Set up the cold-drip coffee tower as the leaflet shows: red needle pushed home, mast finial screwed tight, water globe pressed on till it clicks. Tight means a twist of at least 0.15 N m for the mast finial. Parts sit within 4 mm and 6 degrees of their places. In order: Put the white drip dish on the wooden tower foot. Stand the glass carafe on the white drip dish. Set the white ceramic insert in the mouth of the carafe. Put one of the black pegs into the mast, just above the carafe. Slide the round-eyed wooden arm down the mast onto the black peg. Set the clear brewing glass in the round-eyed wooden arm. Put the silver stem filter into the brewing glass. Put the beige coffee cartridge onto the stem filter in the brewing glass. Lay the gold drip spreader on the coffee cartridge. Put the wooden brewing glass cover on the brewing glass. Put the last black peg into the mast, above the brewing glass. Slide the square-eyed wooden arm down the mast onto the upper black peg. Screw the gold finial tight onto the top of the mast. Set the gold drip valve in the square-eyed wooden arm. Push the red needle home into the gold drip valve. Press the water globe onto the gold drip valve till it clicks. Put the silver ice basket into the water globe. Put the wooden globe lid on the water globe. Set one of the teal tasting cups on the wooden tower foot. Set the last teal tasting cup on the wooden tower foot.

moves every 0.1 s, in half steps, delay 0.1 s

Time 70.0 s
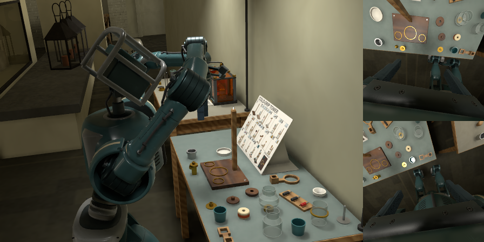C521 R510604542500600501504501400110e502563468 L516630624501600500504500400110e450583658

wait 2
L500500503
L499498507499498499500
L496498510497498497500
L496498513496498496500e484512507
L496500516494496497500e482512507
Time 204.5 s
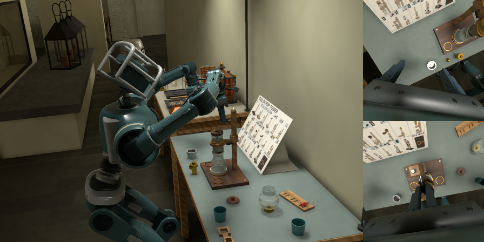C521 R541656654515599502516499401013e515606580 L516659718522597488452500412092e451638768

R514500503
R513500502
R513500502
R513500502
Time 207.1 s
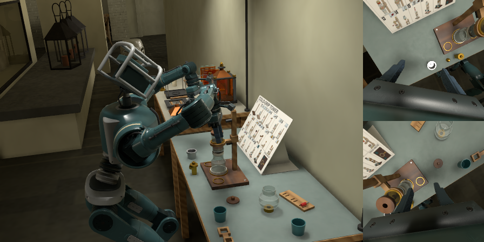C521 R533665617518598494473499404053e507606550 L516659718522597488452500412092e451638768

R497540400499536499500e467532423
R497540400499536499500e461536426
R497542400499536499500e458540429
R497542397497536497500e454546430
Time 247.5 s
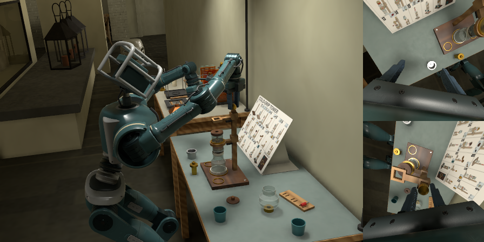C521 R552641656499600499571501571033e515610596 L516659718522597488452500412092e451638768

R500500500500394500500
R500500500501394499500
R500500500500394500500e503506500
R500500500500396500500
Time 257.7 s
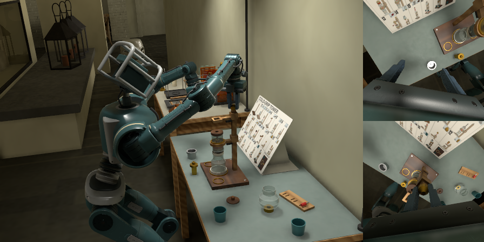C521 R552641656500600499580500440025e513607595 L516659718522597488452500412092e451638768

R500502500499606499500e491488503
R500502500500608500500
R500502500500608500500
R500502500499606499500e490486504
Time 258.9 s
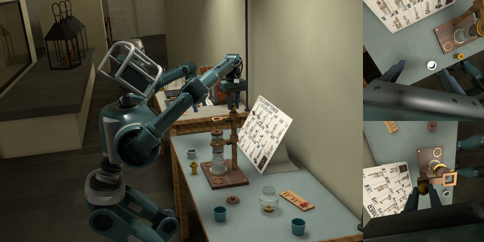C521 R552642656499600499402499479025e508600598 L516659718522597488452500412092e451638768

hold
hold
R500500500500504500511
hold
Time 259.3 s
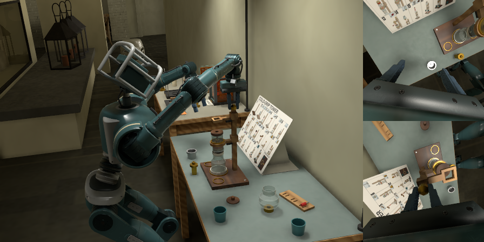C521 R552642656500600499401500490025e507600598 L516659718522597488452500412092e451638768

hold
hold
hold
hold
R500478500 L490508490500514500500
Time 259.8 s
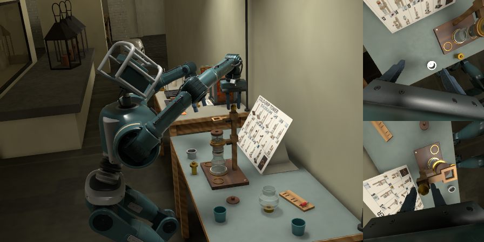C521 R552642656500600499400500492036e507600598 L516659718522597488452500412092e451638768

R501456499500498500500 L478518480500528500468
R499442493499494499500 L469528471501542501500
R496446482497488500500 L465534464500552503500
R489474452497476500500 L465534459500556503500
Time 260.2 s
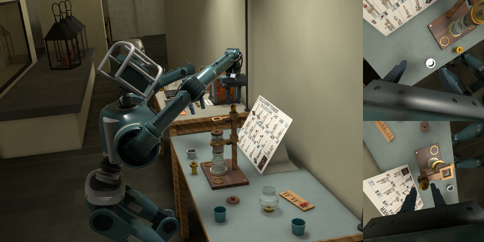C521 R552634655500600499401500490036e506599600 L512663714520597485436501423079e450639768

R481508421496464499500e494466402 L468532459500556503500
R477524399494456497500 L472532455501558501500
R474528397493452499500 L474532453501558501500
R475530398493450499500 L476532453501560501500
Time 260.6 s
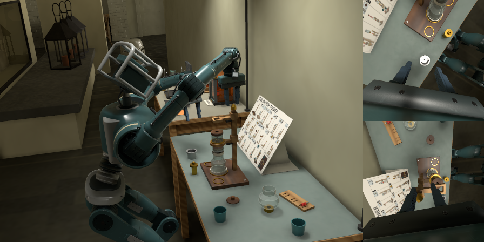C521 R549633640502600496406500466036e504594583 L505670705510597479410500457060e451642768

R475532395493448496500e484504387 L479530453501560501500e534500489
R475532395493448496500e477512388 L483530452501560501500
R475530395494450497500e474522394 L488528450501560499500
R478532395494450497500e471532394 L491530450501560499500
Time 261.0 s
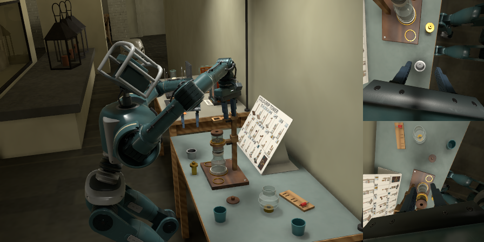C521 R544640618507599492426500433036e501595558 L501677695500598479400500500060e459642766

R477530397494450494500e467540395 L495528449500560500500
R477530397494450494500e461550398 L499526448500560500500
R478530398494450494500e454558402 L500526446501558499500
R478532398497450494500e447568406 L503526443501560499500
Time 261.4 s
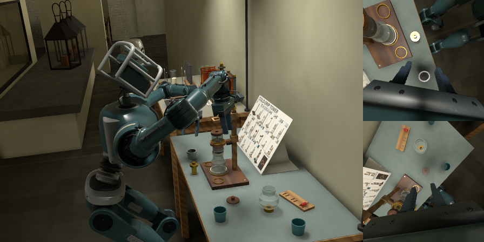C521 R539647595514599493456500410036e494603535 L500683684491598482410500544060e471644760

R477532399497450494500 L506526443501560499500
R475530398497450494500 L506530441500560497500
R477530399499450493500 L506532441500558497500
R478530401499450493500 L506534449500556497500
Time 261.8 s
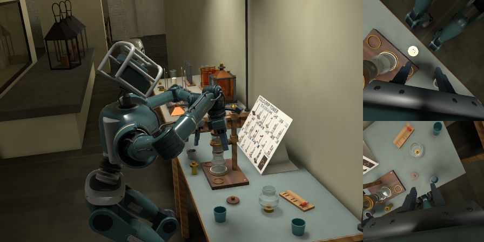C521 R534653573520598498492500400036e481621515 L501689672485598489439500579060e486647748

R478528406499452493500 L505536462500552497500
R481522423499460496500 L503538475500534497500
R486516443500472497500 L502536484
R493508467499484499500 L501526493500502500500
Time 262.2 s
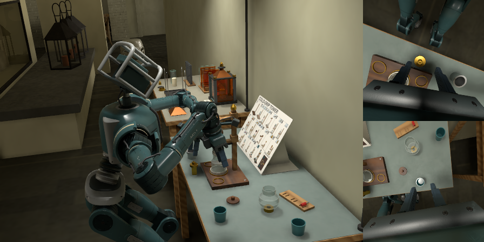C521 R529660554524597507527500404036e467642505 L502696663484599495471500596060e494652738

R497504489
hold
hold
hold
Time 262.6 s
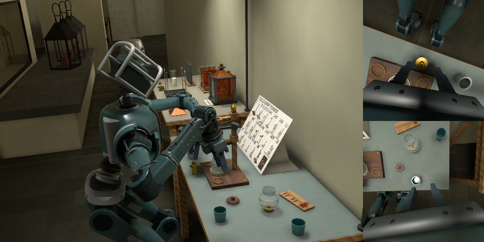C521 R528661550525597508534499406036e464646504 L502700662483599495472500596060e495653737

hold
hold
L500516497
L500534494e501512496
L500542494e501512496
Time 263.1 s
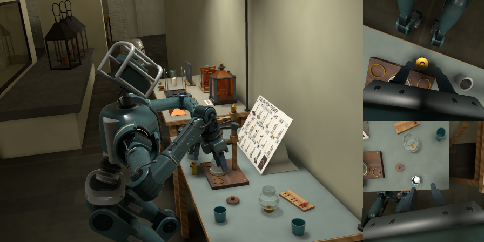C521 R528661550524597508534499406036e465646504 L502701662484599495471500596060e495654737

L500542497e500514497
L499534499e499516499
L500524500e497516500
L500512500
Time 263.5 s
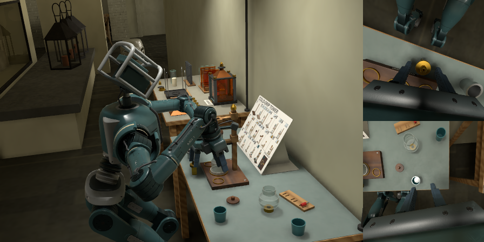C521 R528661550524597508534499406036e465646504 L502710661483598495471500596060e495657737

hold
hold
L500500500500500500460
L500500500500500500460
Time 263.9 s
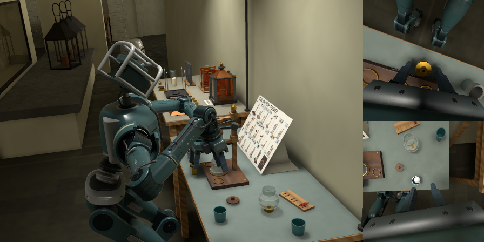C521 R528661550524597508534499406036e465645504 L502711661483599495471500596060e495658737

L500500500500500500460
L500500500500500500460
L500500500500500500460
hold
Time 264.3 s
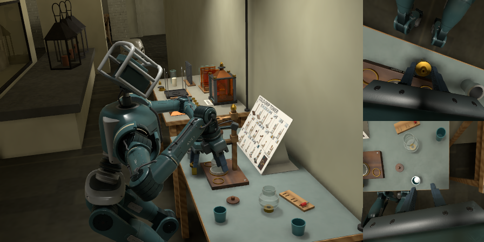C521 R528661550524597508534499406036e464645504 L502711661483599495471500596039e495658737

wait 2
L500480500
L499458499500498500500
L499448496500492500500
L497446494500482500500
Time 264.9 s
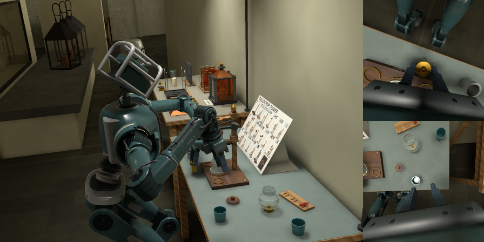C521 R528661550524597508534499406036e465645504 L502707661484599495471500596039e495656737

L494440491500466500500
L494432489500450500500
Re501500501 L493430487500444503500e500456503
L492430486500444503500
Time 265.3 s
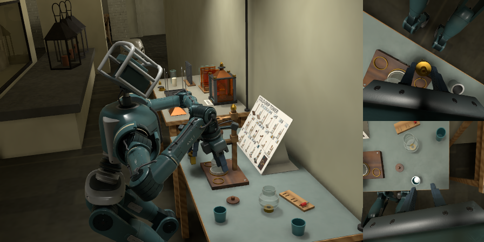C521 R528661550524597508534499406036e465645504 L501696659485599492454500589039e495650737

L490432487500442500500
L490432487500442500500
L493432487499442501500
L493432487499444501500
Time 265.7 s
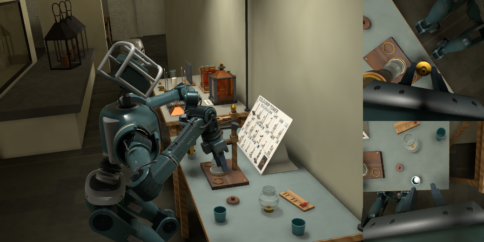C521 R528661550524597508534499406036e465646504 L499679656490598485417500557039e495640737

L493432487499444501500e490442496
L492432489501442501500
L492432489501442501500
L493432490499442501500
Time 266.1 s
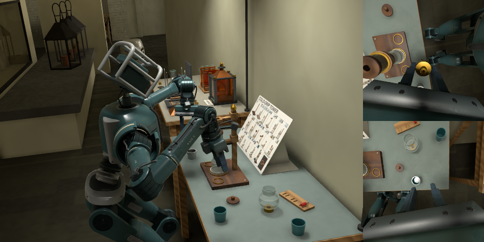C521 R528661550524597508534499406036e465645504 L497664654497598482401500517039e493628736

L494430489499442501500
L496428490500444500500
L500432492500444500500e476438484
L504438493500442500500e473440484
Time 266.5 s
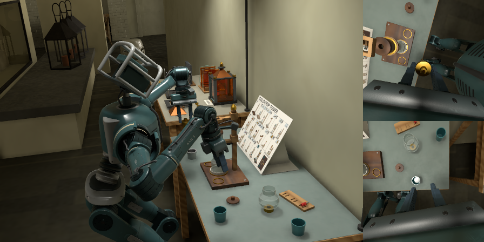C521 R528661550524597508534499406036e465646504 L496649651504598482403499475039e490616734

L511444494500442500500e475448483
L516450496500442500500e476454481
L521456496500444500500
L527462499500444500500
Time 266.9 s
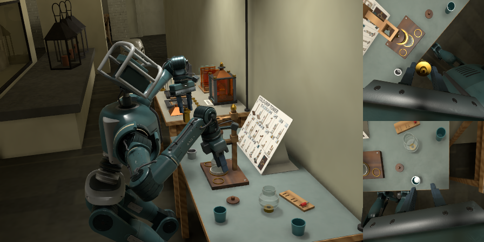C521 R528661550524597508534499406036e465646504 L498637650511598485423499436039e484604730

L533470502501444499500
L537476503500444497500
L542482503500442497500
L548488506500442500500e490476476
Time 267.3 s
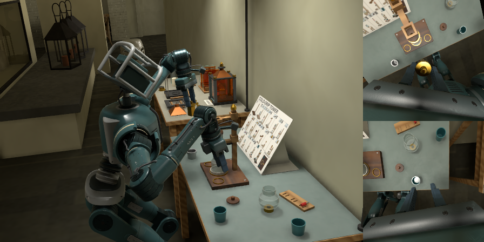C521 R528661550524597508534499406036e465646504 L504630650517598491456500410039e481598725

L555494508500444500500
L562498509500444497500
L568500512500444497500
L571502512501444499500
